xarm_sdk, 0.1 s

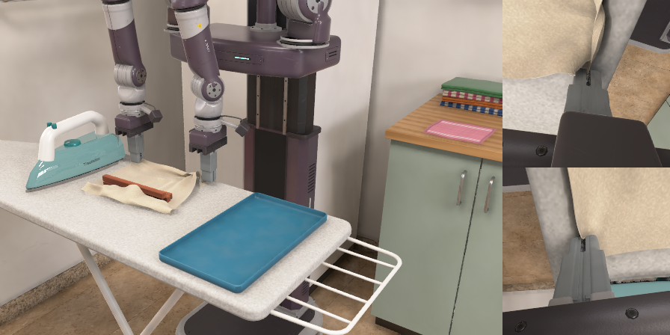R 314 -157 901, 0 0 -100, 99 11 0, 2. L 295 75 901, 1 0 -100, -99 -11 -1, 2. Base. Camera 1226 852 1425, -76 -53 -38, -58 82 1
right.set_servo_cartesian([314.2, -156.9, 901.5, -179.8, -0.1, 96.4])
right.set_gripper_position(22)
left.set_servo_cartesian([295.5, 74.6, 900.9, -179.5, -0.3, -83.7])
left.set_gripper_position(17)
base.move(0.0, 0.0, 0.0)

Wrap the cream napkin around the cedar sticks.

right.set_servo_cartesian([314.3, -157.2, 901.5, -179.9, 0.0, 96.4])
right.set_gripper_position(51)
left.set_servo_cartesian([292.8, 77.7, 907.2, -179.6, -0.1, -83.7])
left.set_gripper_position(47)
base.move(0.0, -0.1, 0.0)
